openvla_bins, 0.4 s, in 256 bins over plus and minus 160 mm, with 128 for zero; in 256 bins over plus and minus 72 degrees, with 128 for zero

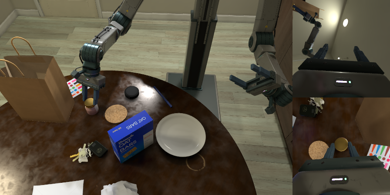R -240 11 966, -15 87 47, -90 -32 30, 43. L 342 -85 797, -88 -37 -31, 43 -30 -85, 85. Camera 820, -3 -63 -78

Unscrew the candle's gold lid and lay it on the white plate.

137 93 84 127 130 126 85 128 128 128 128 128 128 197
